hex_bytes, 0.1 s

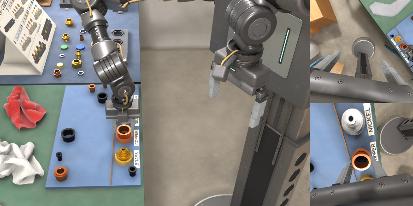R -90 959 992, 0 100 8, 100 0 6, 49. L 180 555 648, 0 100 0, -60 0 80, 110. Camera 1020, 1 65 76, 100 -2 0

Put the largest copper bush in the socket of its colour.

8057FF80D7FF79B7FEA6D800800800800800800000
